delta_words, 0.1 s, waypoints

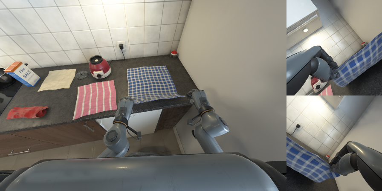R 270 477 333, -4 75 66, -3 -67 75, 0, tips 16 40 124, 24 50 125, 6 50 126, -13 47 121. L -67 478 280, 7 74 67, -8 67 -73, 0, tips 16 -37 124, 24 -52 125, 6 -52 125, -13 -48 121. Base. Head -2 55. Camera 1545, 0 82 57, 100 0 0

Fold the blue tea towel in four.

R up 60 tipaway 0t504525490i499485494m500491495r500500500 L up 60 tipaway 0t503475490i499515494m500507496r500500500 E503500
